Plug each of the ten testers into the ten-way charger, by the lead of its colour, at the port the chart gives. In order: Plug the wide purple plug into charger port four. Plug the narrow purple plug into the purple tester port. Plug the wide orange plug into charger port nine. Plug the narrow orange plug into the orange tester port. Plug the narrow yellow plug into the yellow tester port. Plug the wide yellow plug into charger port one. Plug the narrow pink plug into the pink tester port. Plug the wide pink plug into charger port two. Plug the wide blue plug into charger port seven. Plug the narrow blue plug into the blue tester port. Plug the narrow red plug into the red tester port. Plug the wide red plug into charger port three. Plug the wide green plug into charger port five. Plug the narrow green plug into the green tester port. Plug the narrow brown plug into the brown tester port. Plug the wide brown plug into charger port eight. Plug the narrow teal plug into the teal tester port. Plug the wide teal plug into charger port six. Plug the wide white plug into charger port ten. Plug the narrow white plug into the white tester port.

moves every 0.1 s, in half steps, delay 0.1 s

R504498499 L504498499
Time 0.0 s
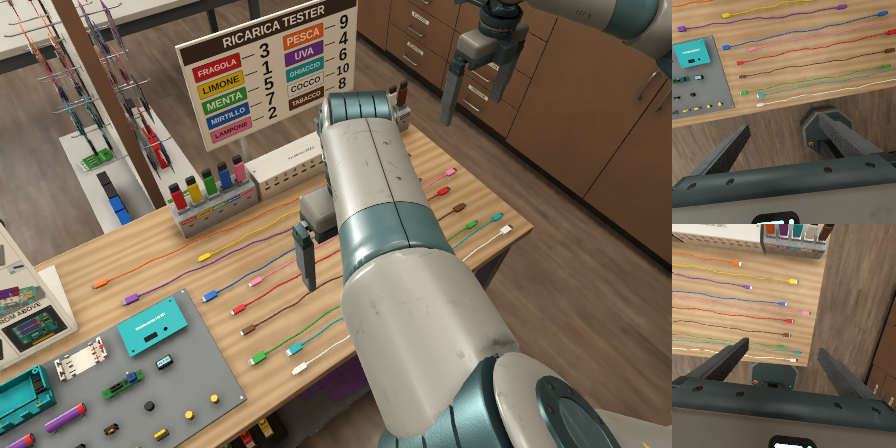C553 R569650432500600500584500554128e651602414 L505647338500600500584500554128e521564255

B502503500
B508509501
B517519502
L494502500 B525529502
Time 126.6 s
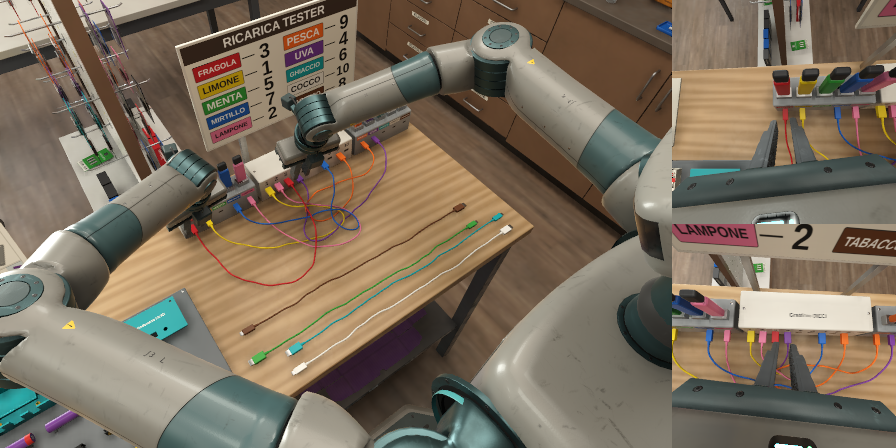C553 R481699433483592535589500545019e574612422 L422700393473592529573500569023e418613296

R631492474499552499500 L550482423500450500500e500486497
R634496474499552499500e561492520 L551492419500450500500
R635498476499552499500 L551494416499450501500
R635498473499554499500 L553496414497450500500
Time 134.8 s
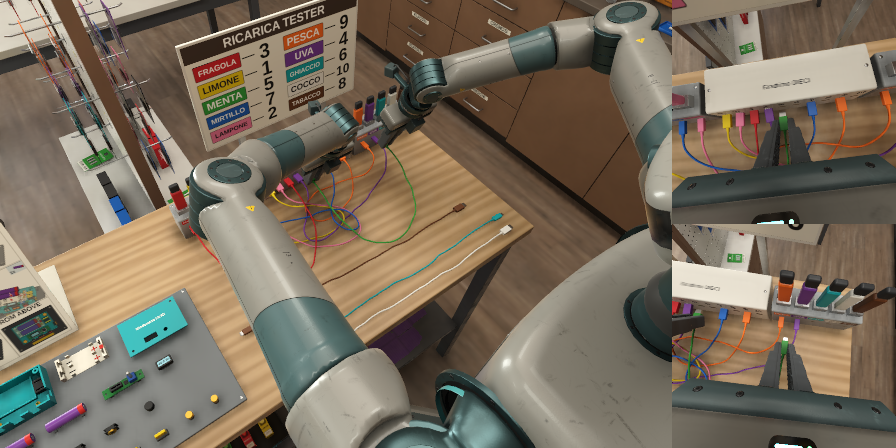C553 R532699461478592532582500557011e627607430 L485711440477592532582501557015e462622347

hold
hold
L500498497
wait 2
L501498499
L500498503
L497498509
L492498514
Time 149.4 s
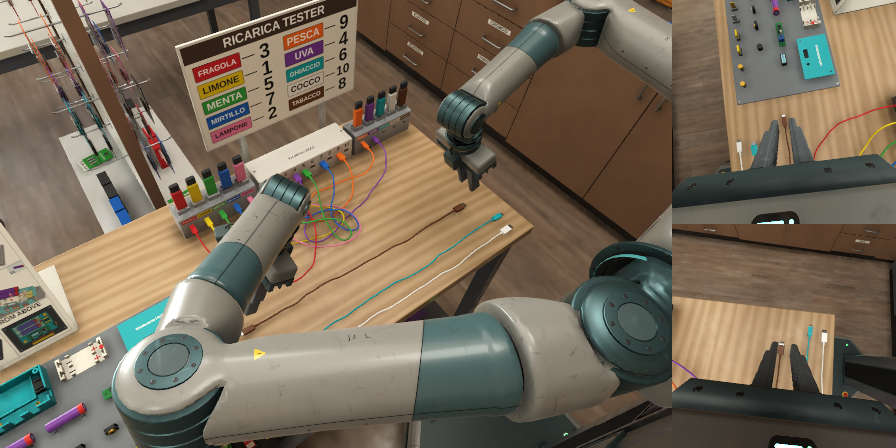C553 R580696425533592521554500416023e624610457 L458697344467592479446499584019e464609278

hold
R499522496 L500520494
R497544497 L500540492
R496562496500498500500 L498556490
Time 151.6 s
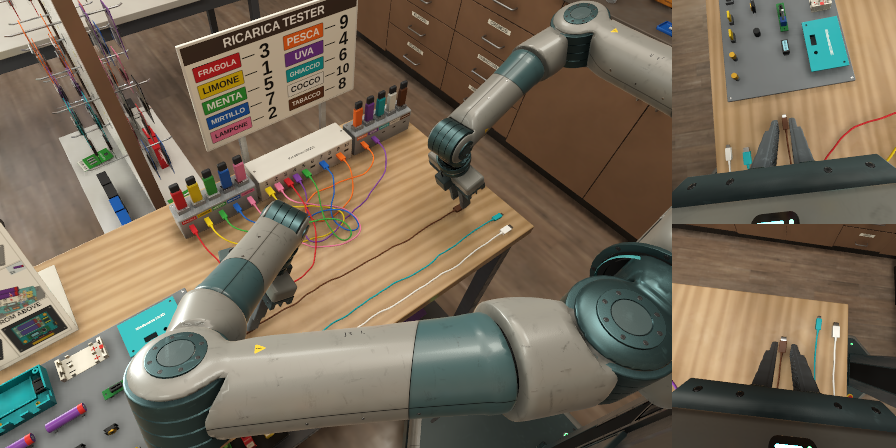C553 R578713424533592521554500416023e621621455 L456713343467592478444500583019e464616281

R503534500 L503530500
hold
L503504500
L503500500
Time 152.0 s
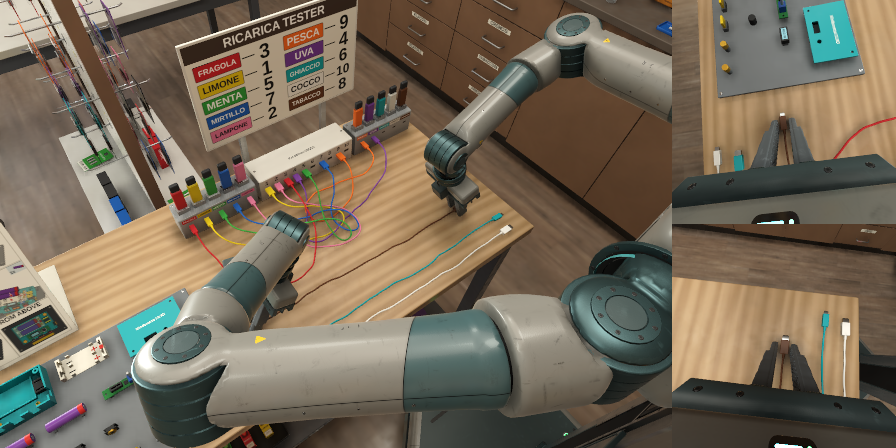C553 R578720424533592521553500415023e621626455 L456720343467592477443500582019e464619284

R504502499499500501477 L503500500500500500481
hold
hold
R503502500500500500500
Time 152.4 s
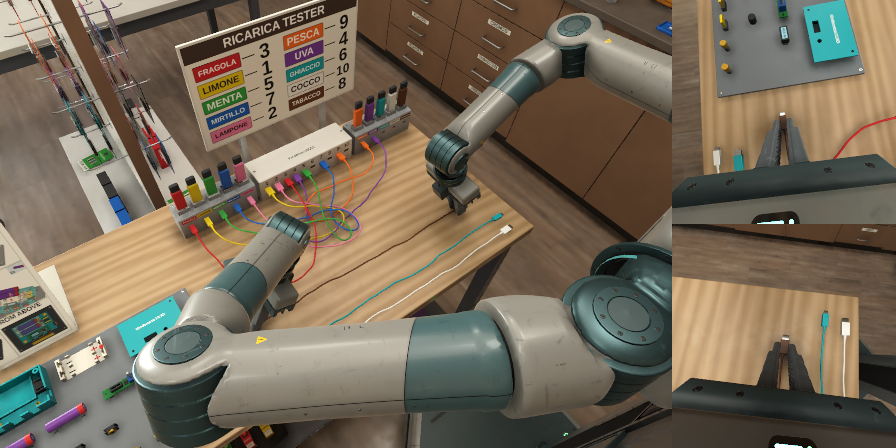C553 R578720424533592521553500415015e621626455 L456720343467592478444500583011e464619284

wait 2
R496480499500496500500 L507480504500502500500e499488504
R487456496500492500500 L511458511500506500500e499480504
R475428500500480500500 L513436521500518500500e499470501
R468412505500466500500 L512424528500530500500
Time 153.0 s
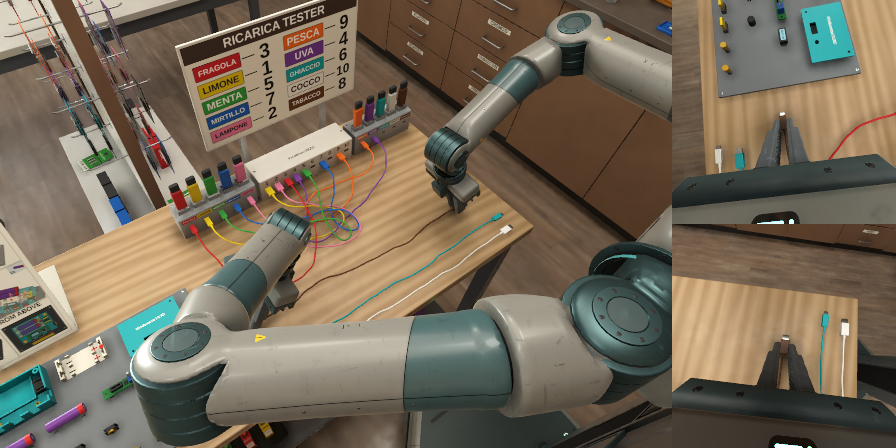C553 R577717424532592521555500417015e621625455 L457717344467592478445500583011e464618284

R463404512500456500500 L510420532500540500500
R461402515500450500500 L508418535500546500500
R456404516500446500500 L508416538500548500500
R451410519500446500500 L505416541499550501500
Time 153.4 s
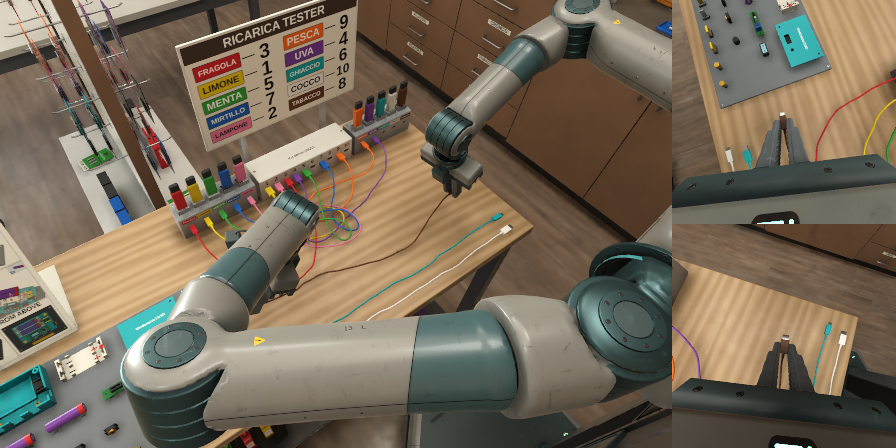C553 R571703426526592528573500431015e619615454 L458705349463592486463500593011e464613282

R441426521501446499500 L506422545499550501500
R428446522500446500500 L508434549499550501500
R414468525501446501500 L509452562500550500500
R403486528501446501500 L511470575500550500500e498480537
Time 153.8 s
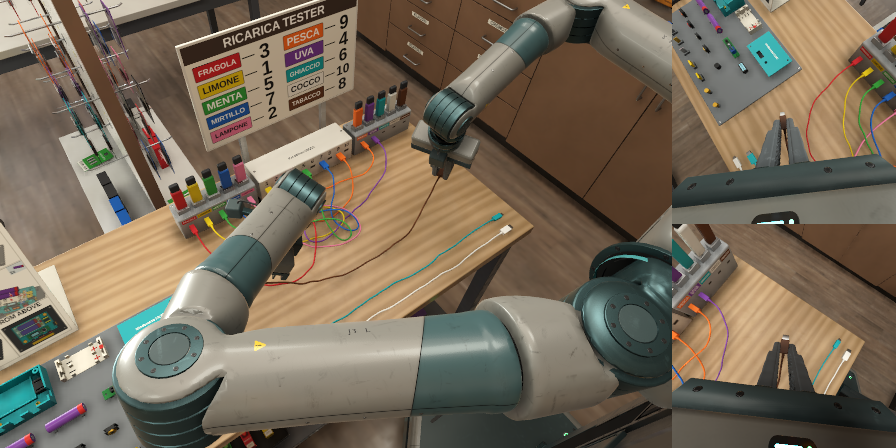C553 R561692429518592534589499455015e616605453 L459694356460592495489500599011e464608280

R396498530501444501500 L512488588500550500500
R393502530501444501500 L514500595500552500500
R393504530501444501500 L514508600500552500500
R391504528500444503500 L515510602501552501500
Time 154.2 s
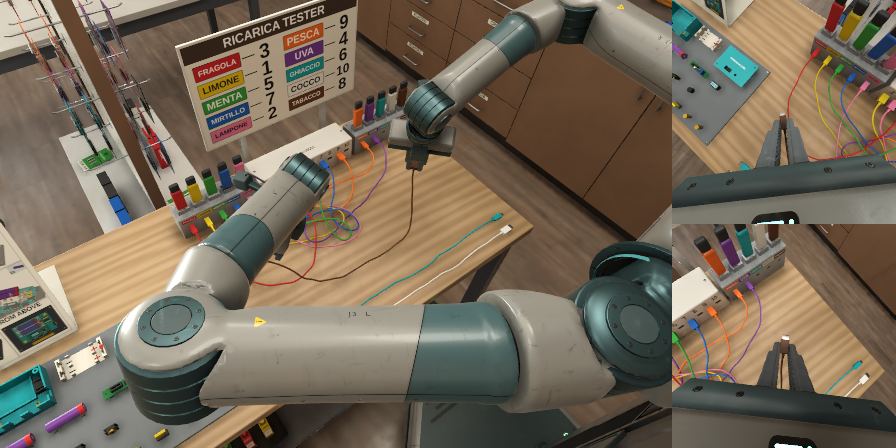C553 R545691434507592538599499483015e611604450 L460692369461592506516501599011e464606286

R393504527500446503500 L515512602501550501500
R391506528500446503500 L515512602501550501500
R393514530501446501500 L515512602501550501500
R396524532501444501500 L515512602501550501500e504500565
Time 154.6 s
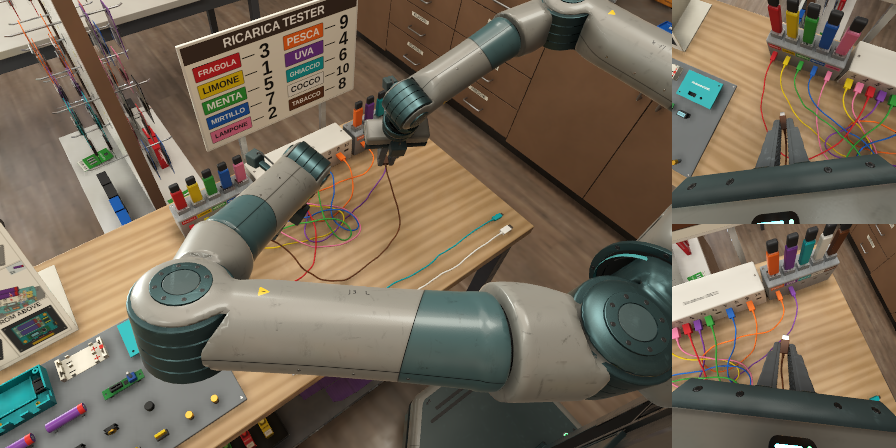C553 R528692438496592538599499512015e606605446 L462694385464592516542501591011e463606296

R401546538501444501500 L517512600501552499500
R407568544500444503500 L517512600501552499500
R419584546500448503500 L517512600501550499500
R428588548500454503500 L517512597501548501500
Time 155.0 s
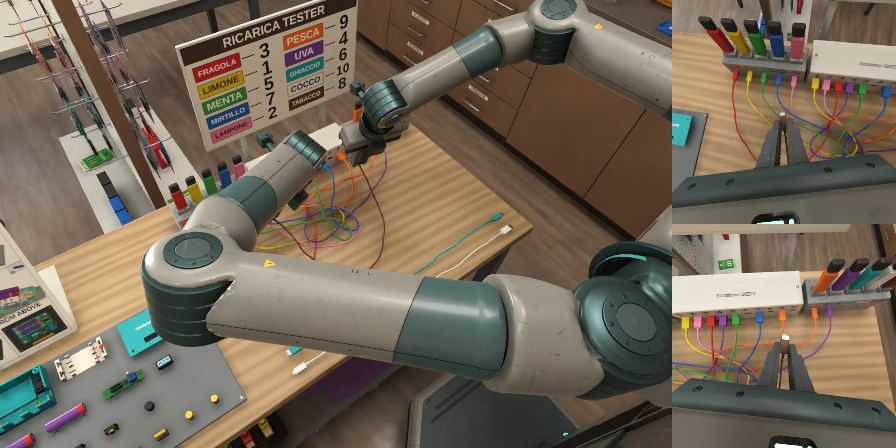C553 R512700444486592535592499540015e601610443 L464697401470592525565501576011e464606305

R445570542500464503500 L514510583501542501500
R459548536 L512506565501534501500
R478522523500488503500 L510502541
hold
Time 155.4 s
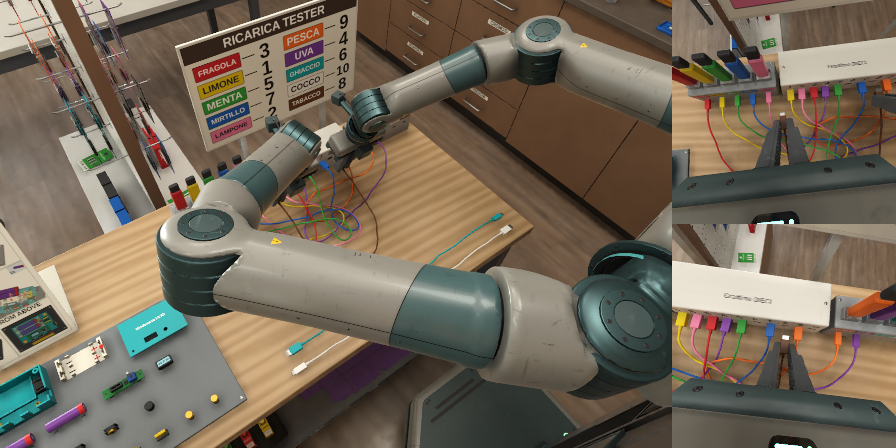C553 R503710451479593532583500556015e599620440 L466699413476592531580501560011e465607313

R499502504501498501500
hold
R503500500
hold
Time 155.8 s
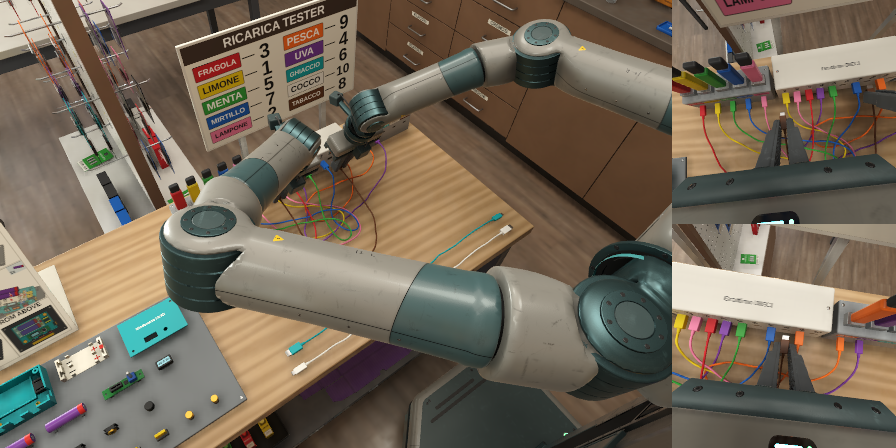C553 R502711452478592532582500557015e598621440 L467699415476592532582501558011e466607315

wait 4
R501496499
R499496501
R494496506
R492496514
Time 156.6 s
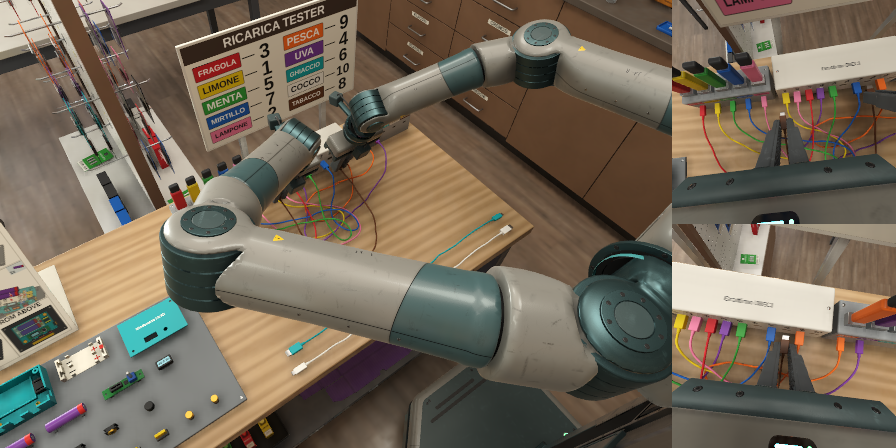C553 R502711452478592532582500557015e598621439 L467699415477592532582501558011e466608315

R489496520
R488496521
R488498521
R486496523
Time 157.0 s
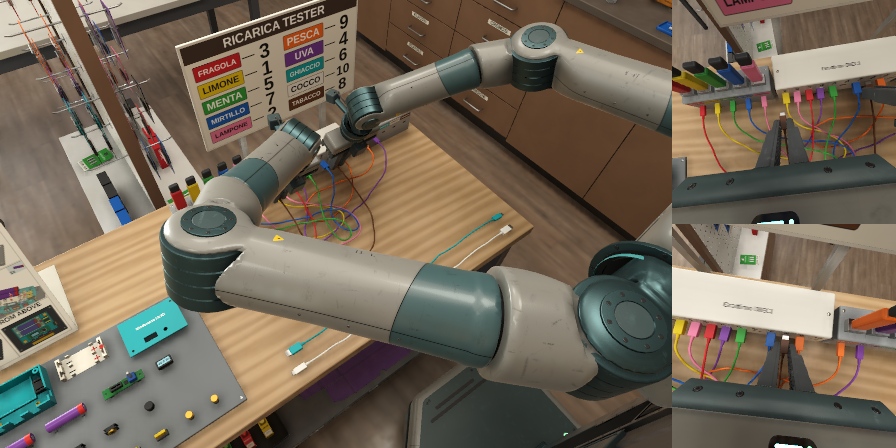C553 R500711454478592531582500557015e597622438 L467699415476592532582501558011e466608315

R486496523
hold
hold
hold
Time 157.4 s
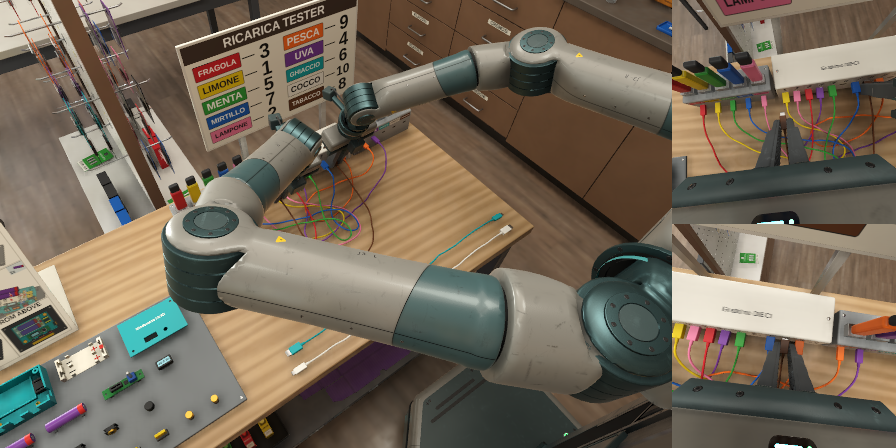C553 R499711456479593530582500557015e595623436 L467699415476592532582501558011e466608315

hold
R499496507
R501496504504500504510
R503496503
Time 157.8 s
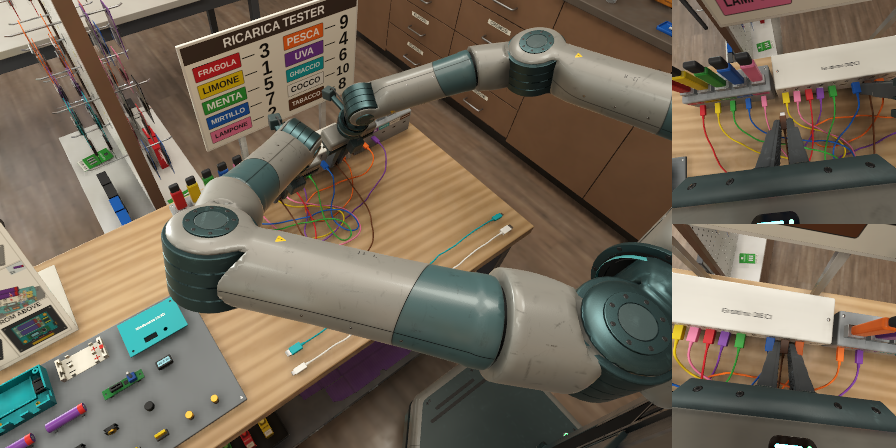C553 R499711456479593530582499557015e595623436 L467699415476592532582501558011e466608315

hold
R501490504
R501480504
R507458498501502504494
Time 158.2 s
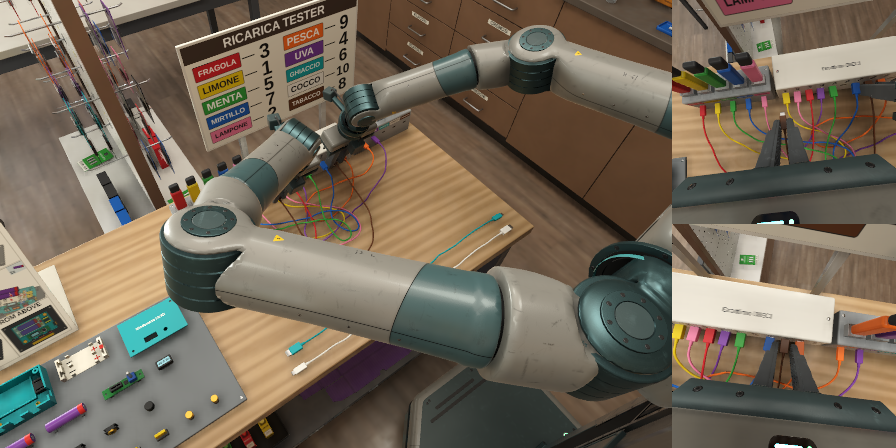C553 R499711456479593531582499557022e595623437 L467699415477592532582501558011e465608315

R517432494501508504497
R537406485503520503500
R560404475501534501500
R582414471500542500500
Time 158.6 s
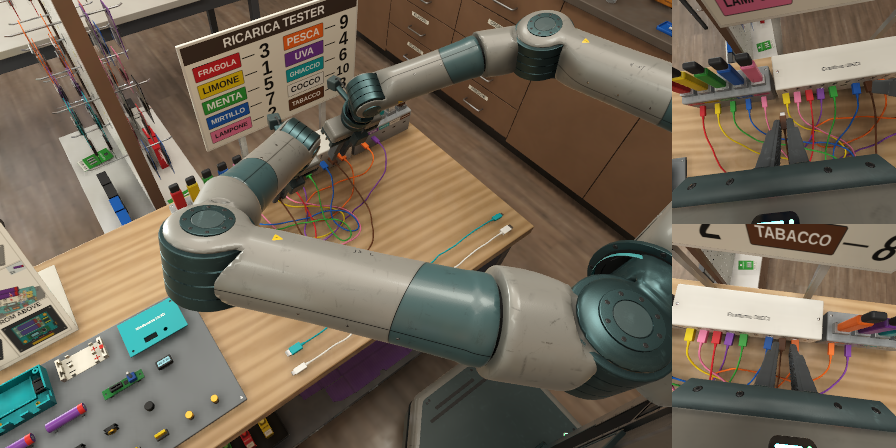C553 R502702455479592533585500553019e598617440 L467699415476592532582501558011e465607315

R599430468500548500500 L504496501
R617454466499550499500 L523480511
R631472463499552499500 L548462525
R640486460499552499500e549470533 L581450546e516472561
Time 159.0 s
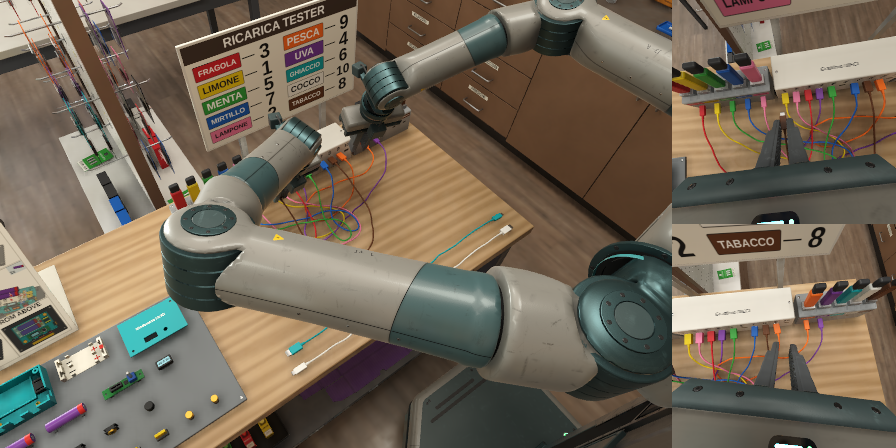C553 R516691450487592537595501531019e604607445 L468698416477592532582500558011e466607315

R645490460499552499500 L605450561e525472586
R648494460499552499500 L621464576e535478610
R648496460499552499500 L627480585
R647496459500552497500 L628492592
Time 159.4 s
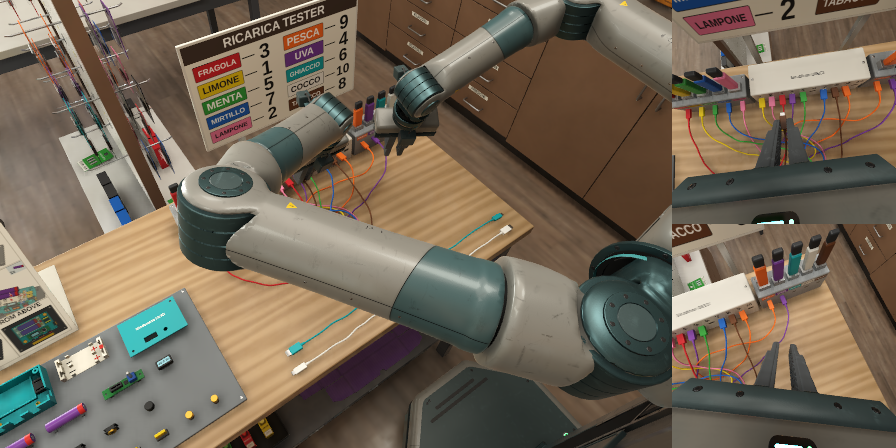C553 R538690443497592539600501504019e612602450 L483691425476592532582501558011e469603326

R647496459500552497500 L630500593
R647496456500552497500 L628504592
R647496456499552499500 L631504592
R647496456499552499500 L630502593e581508623
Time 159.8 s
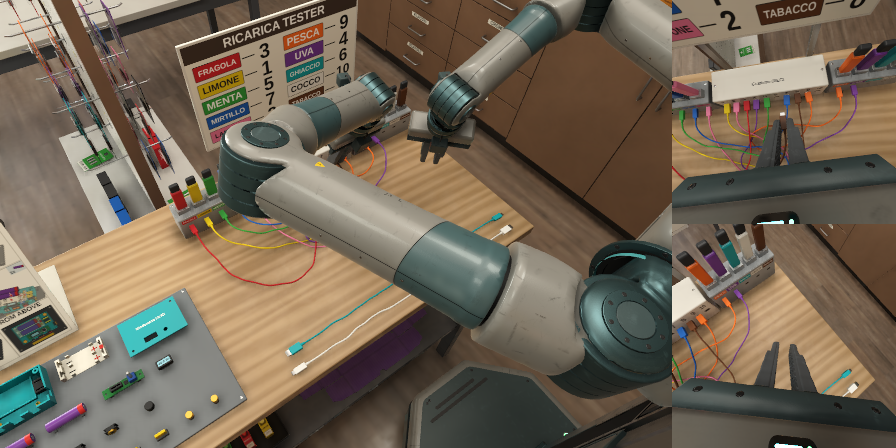C553 R559689437508592538597501477019e620601455 L502692439476592532581501558011e477603345

R647496456499552499500 L630502593
R645498457499550499500e555504523 L630504593
R639498457500548497500e555502523 L630504590
R621498462499542496500 L630504590
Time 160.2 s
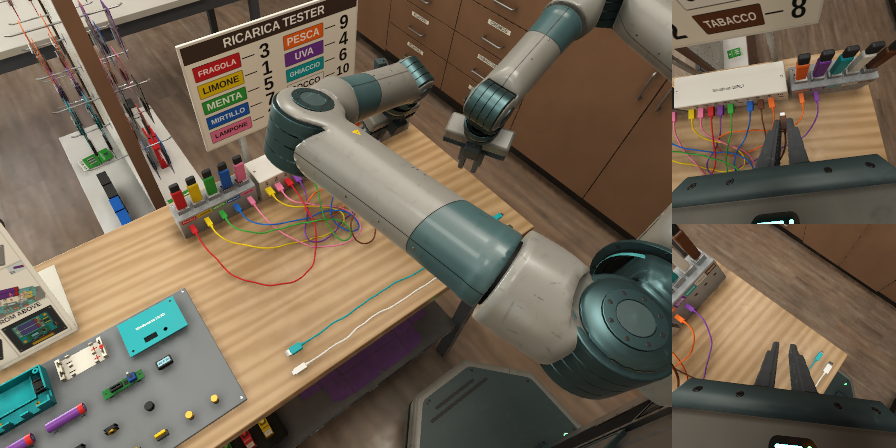C553 R581689430517592535588502452019e629601459 L522692454476592532581501558011e490604363

R597498469500534497500 L628504592
R563498478499524499500 L627504593
R535498487499514499500 L624512593
L609534595
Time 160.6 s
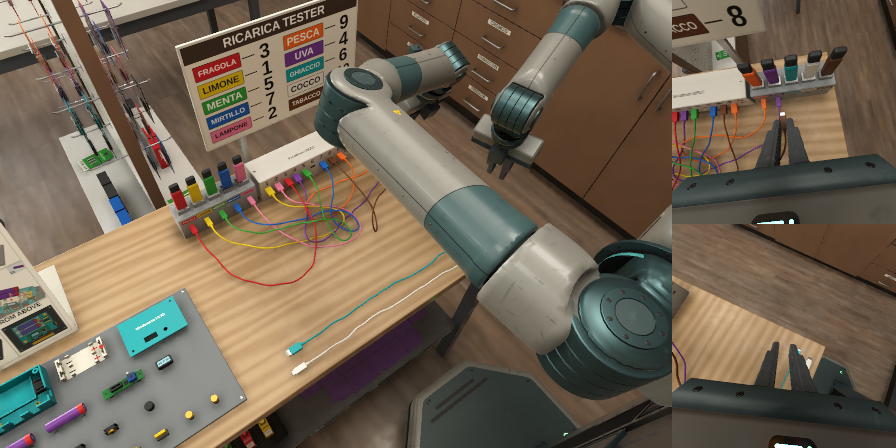C553 R595689426523592531578501438019e636601461 L542693468476592531581501558011e507607379

R504498496 L586560592503502500500
L555584584
L526594570
L502578555
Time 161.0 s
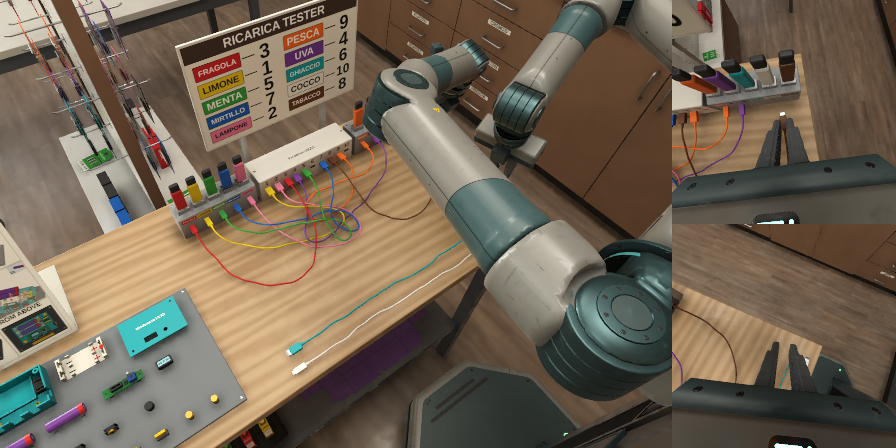C553 R596689426524592530577500436019e637601462 L555703482477592531582501558011e526615391

L491552541
L488526524
hold
hold
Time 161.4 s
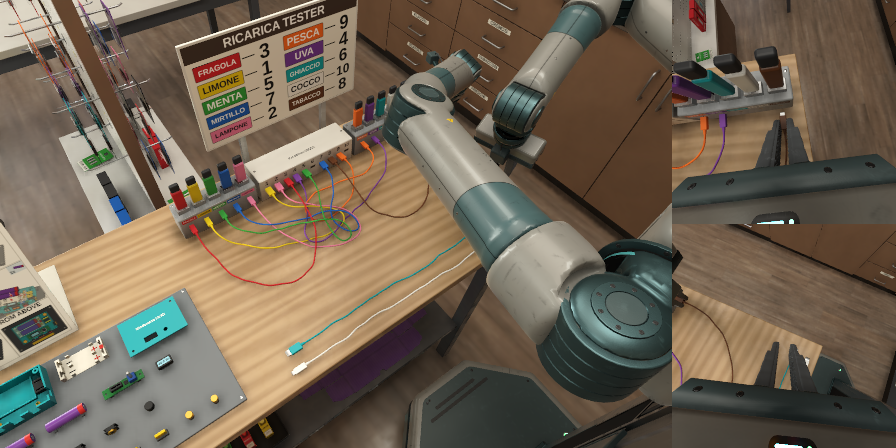C553 R596689426524592530577500436019e637601462 L555711489477592532582501557011e535624394

hold
L497498497
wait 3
R499498496
R497498494 L496498496
hold
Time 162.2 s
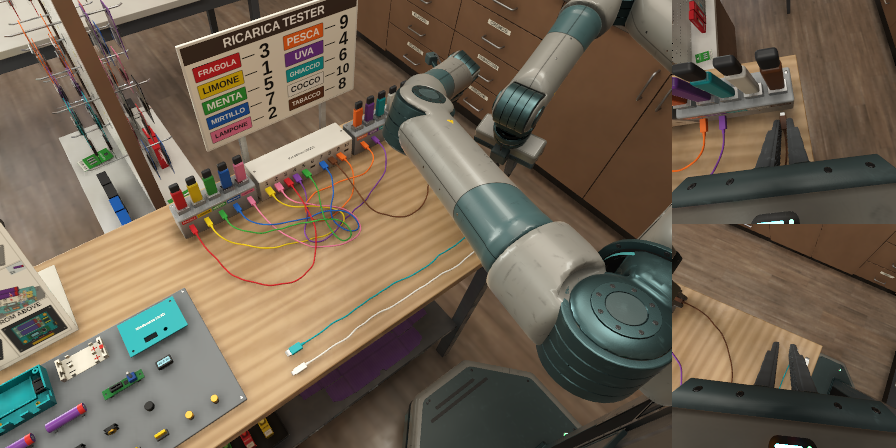C553 R596689426524592530577500436019e637601462 L554712490477592533582501557011e535625394

hold
hold
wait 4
L500494497
L500492500
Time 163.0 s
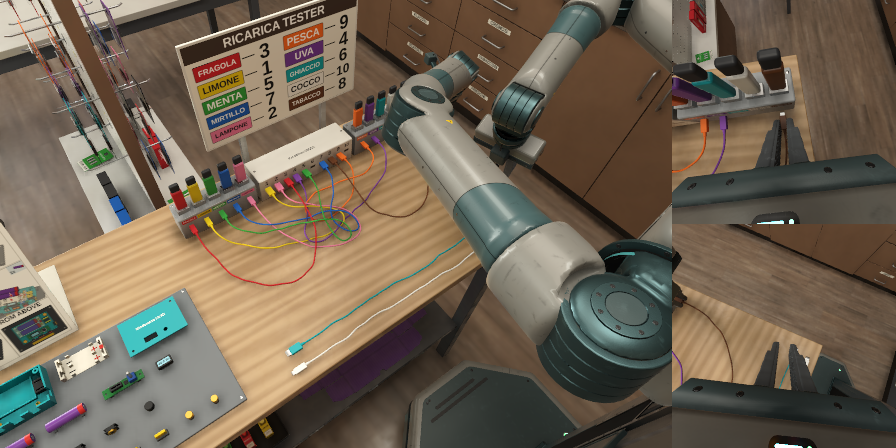C553 R596689426524592530577500436019e637601462 L554712489477592533582501557011e535625393

L499490501
L499490504
L496492507
L493496510
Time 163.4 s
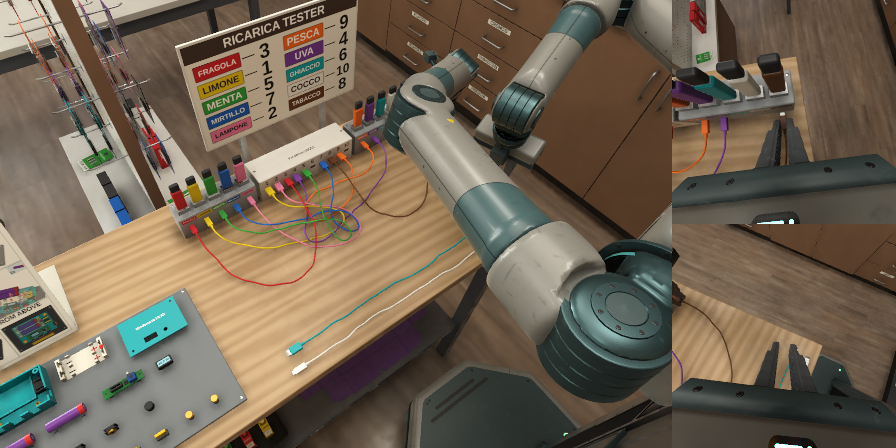C553 R596689426524592530577500436019e637601462 L553711490477592533582501557011e535624394

L490498510
L487498513
L486498514
L483498517
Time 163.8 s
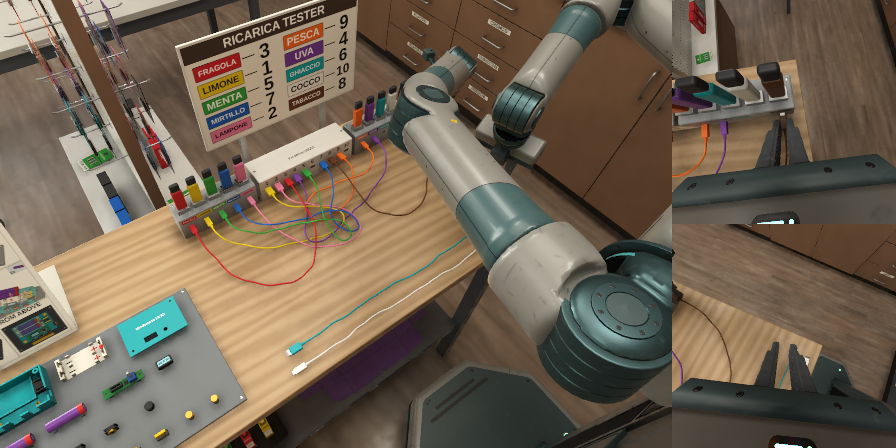C553 R596689425524592530577500436019e637601462 L553711492477592532582501557011e537625394

hold
hold
hold
hold
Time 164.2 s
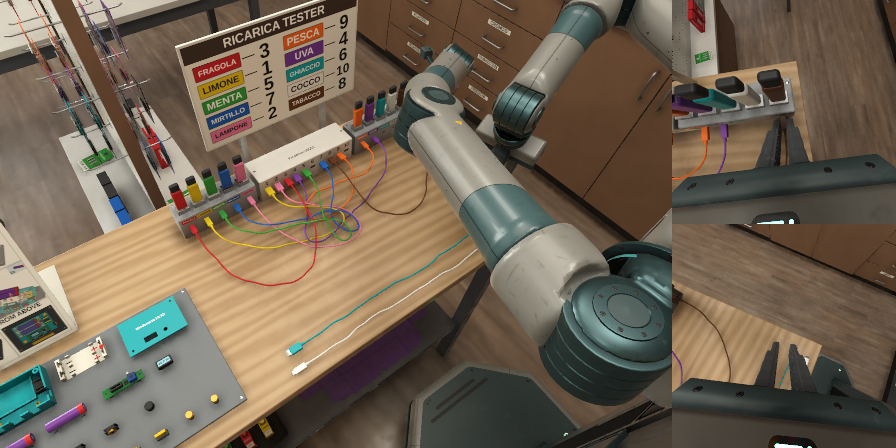C553 R596689425524592530577500436019e637601462 L552711493477592531582501557011e539626395

hold
R507520487500508500500 L492498503
R514542477500518500500 L494498500503500503510
R525570463500530500500 L496498499503500503505
R529584456500536500500 L496496499
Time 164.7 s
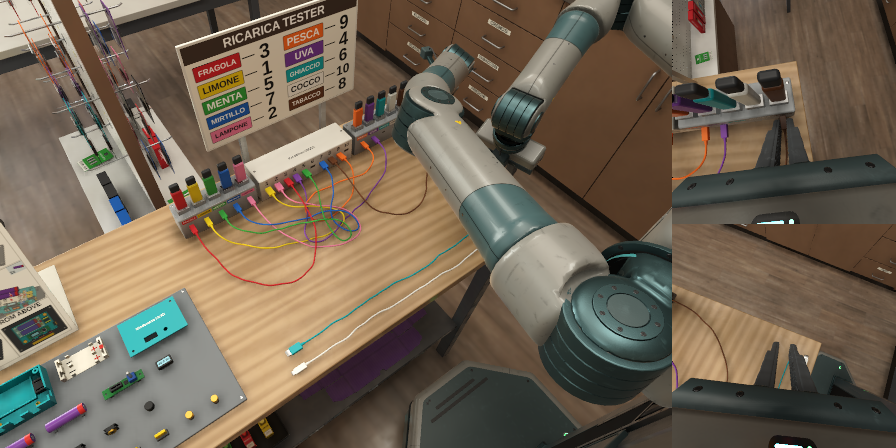C553 R597692424526592529574500433019e636603462 L551710493477592532582501557021e539626395

R528584457500536500500 L503490494
R524572464500530500500 L501476493
R514548477500520500500 L501456482501496499500
L497438469501492499507
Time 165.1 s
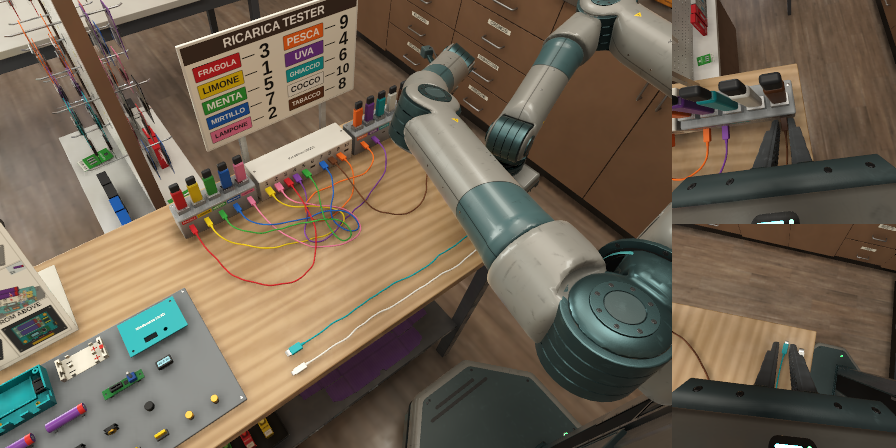C553 R601705418531592524561500420019e634614461 L551709493476592532582501557016e538625395

L486426437501482499500
L473426404500472500500
L456442376499462499500
L444462359499458499500
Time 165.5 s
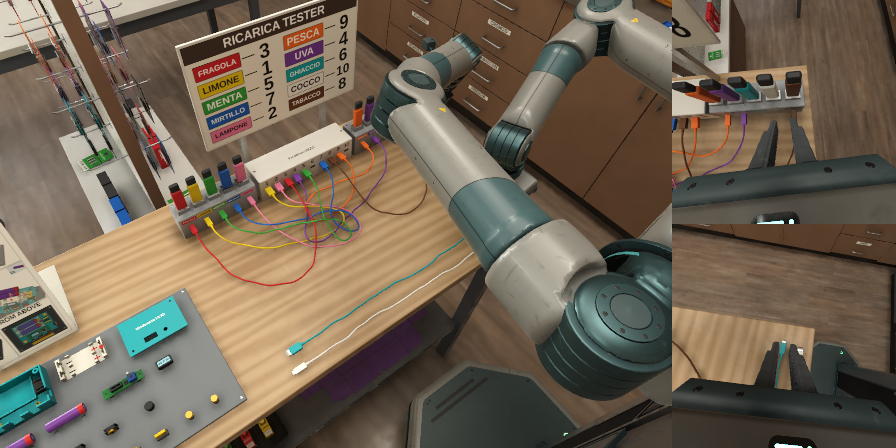C553 R601707417531592522558500419019e634617461 L549699484473591531576500565023e529616392

L437482352499458499500
L434492350497458500500
L434498350497458500500
L433498348497458500500
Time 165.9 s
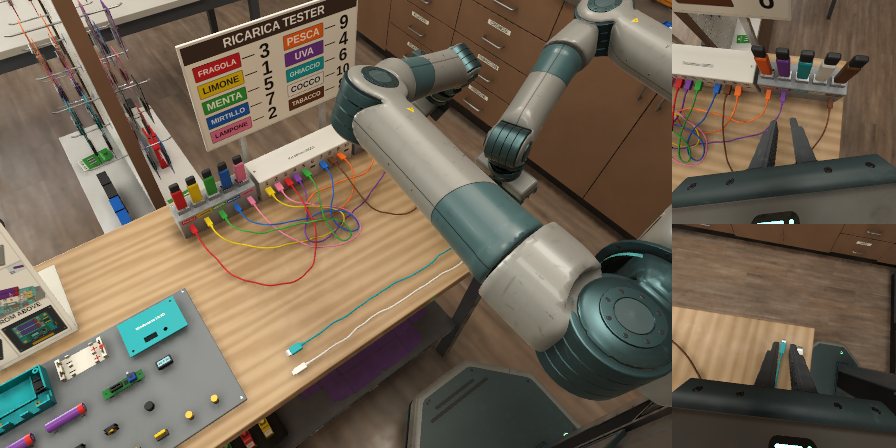C553 R601707417531592522558500419019e634618461 L540696463468591525560500580023e513609383

L433500348497456500500
L433500348497456500500
L434500347499456499500
L436500348499458499500
